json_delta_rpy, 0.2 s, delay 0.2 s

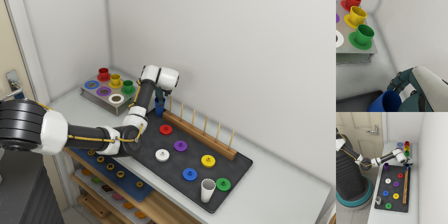R 555 -489 939, 0 0 -100, 99 13 0, 43, tips 15 18 124, 24 76 125, 6 77 125, -10 40 65, -22 39 59. Base. Camera -474 -499 1815, 74 -2 -67, 2 -100 5

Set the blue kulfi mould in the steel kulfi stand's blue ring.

{"arm": {"position": {"x": 0.7, "y": 0.1, "z": 7.2}, "grip": 0.27, "thumb": {"thumb_x": -0.1, "thumb_y": 4.5, "thumb_z": -0.8}, "index": {"index_x": -0.4, "index_y": 1.5, "index_z": -0.4}, "ring": {"ring_x": 0.2, "ring_y": -0.1, "ring_z": -2.3}, "little": {"little_x": 0.4, "little_y": 0.0, "little_z": -1.0}}}
